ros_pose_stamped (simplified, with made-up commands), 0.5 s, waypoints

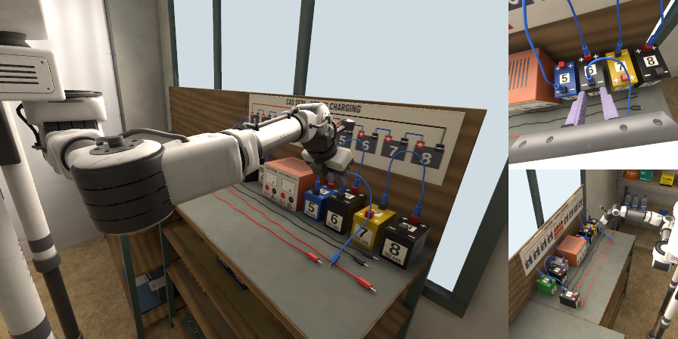R 780 -310 178, 65 3 -76, 4 -100 0, 25. Base. Camera 236 -636 410, 59 74 -33, 79 -61 4
pose: {position: {x: 0.7804, y: -0.3103, z: 0.1784}, orientation: {x: -0.937, y: -0.020, z: -0.348, w: 0.007}}
gripper: {position: 0.0254}
base: {forward: 0.0000, left: 0.0000, turn_left: 0.000}

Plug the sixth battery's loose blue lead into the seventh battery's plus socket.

pose: {position: {x: 0.6849, y: -0.3508, z: 0.1986}, orientation: {x: -0.980, y: -0.072, z: -0.187, w: 0.014}}
base: {forward: 0.0001, left: 0.0000, turn_left: 0.000}
